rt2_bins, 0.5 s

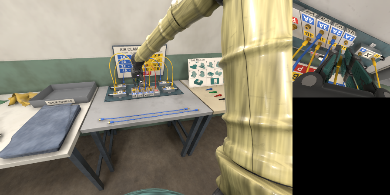R 857 -180 158, 47 -1 -88, 1 100 0, 12. Base. Head -18 34. Camera 134 -28 510, 78 -26 -57, -32 -95 0

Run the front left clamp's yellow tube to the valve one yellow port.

0 190 128 113 128 128 126 255 128 128 128 128 128
